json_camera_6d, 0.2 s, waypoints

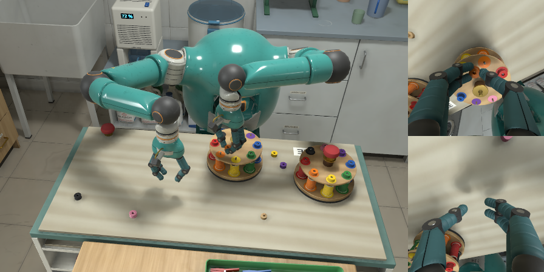R -98 113 1153, -1 75 66, -94 -23 25, 30, tips 0 -24 146, 12 23 147, -12 23 147. L 69 28 1180, -1 76 65, -72 -46 52, 10, tips 0 14 145, 12 -12 146, -12 -14 146. Base. Camera 920, 1 -76 -65
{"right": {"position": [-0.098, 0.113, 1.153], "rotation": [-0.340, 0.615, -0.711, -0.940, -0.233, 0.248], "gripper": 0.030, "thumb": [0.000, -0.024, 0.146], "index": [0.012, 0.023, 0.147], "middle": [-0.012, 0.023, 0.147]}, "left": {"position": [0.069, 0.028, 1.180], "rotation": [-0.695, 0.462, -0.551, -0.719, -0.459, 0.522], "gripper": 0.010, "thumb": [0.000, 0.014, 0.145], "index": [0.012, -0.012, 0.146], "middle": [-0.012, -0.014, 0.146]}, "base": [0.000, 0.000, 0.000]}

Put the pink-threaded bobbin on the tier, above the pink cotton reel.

{"right": {"position": [-0.135, 0.145, 1.133], "rotation": [-0.340, 0.611, -0.715, -0.940, -0.235, 0.247], "gripper": 0.031, "thumb": [0.000, -0.024, 0.146], "index": [0.012, 0.023, 0.147], "middle": [-0.012, 0.023, 0.147]}, "left": {"position": [0.052, 0.024, 1.187], "rotation": [-0.730, 0.439, -0.524, -0.683, -0.492, 0.540], "gripper": 0.000, "thumb": [0.000, 0.005, 0.141], "index": [0.012, -0.006, 0.143], "middle": [-0.012, -0.007, 0.143]}, "base": [0.000, 0.000, 0.000]}
